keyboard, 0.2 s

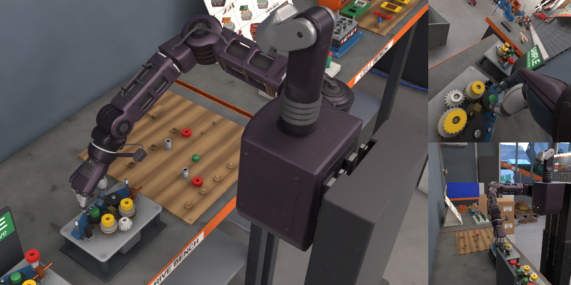R -236 987 885, 0 100 -1, -63 -1 -78, 12, tips 13 22 104, 13 57 105, 6 38 54, -8 35 48, -18 35 43. Base. Camera 1990, 2 67 75, 100 -3 0

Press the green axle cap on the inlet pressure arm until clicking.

> r1 s1 middle 0 1 1 ring 0 0 3 little 1 -1 3
